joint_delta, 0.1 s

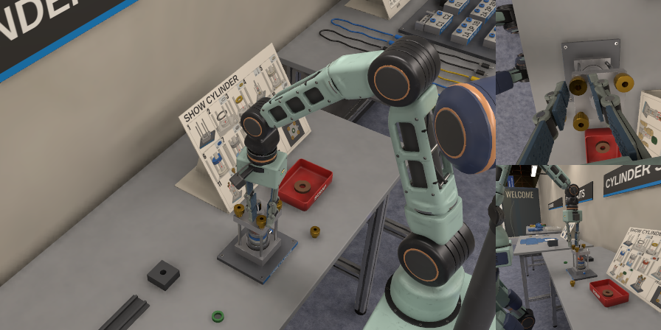R joints 11 15 7 119 -2 46 -101, 428 -36 183, 0 0 -100, 99 14 0, 31. Torso joints 371. Camera -104 858 1289, 40 -62 -67, -85 -53 -1

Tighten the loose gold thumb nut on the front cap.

R538502544500482501267500
